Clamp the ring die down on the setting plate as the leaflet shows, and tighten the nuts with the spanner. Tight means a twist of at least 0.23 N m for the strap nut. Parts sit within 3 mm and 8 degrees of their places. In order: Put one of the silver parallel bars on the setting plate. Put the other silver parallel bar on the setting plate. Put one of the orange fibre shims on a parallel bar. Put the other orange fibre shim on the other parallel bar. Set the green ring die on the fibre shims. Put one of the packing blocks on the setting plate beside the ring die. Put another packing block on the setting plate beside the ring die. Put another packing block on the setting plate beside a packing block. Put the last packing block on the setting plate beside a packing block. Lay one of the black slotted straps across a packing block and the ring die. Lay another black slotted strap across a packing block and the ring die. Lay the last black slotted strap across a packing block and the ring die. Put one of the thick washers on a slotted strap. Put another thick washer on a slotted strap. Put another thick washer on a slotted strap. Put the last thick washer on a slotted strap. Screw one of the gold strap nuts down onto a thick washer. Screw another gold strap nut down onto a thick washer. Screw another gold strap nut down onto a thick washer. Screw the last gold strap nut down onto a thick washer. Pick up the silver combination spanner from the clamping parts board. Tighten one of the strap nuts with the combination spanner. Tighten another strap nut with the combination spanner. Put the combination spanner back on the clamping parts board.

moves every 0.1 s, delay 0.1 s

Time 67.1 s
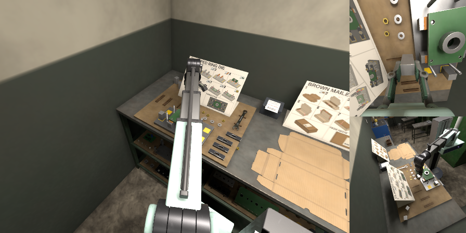C544 R525661458500600500434500425029e521608435

R530483438
R528484436500498500500
R523486434500497499500
R518489432500497499500
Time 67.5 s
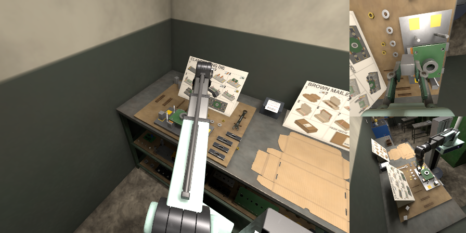C544 R530656432499600500437500422029e525604410

R509494431500496500500
R501503432500496500500
R496520441500496500500
R495537453499497500500
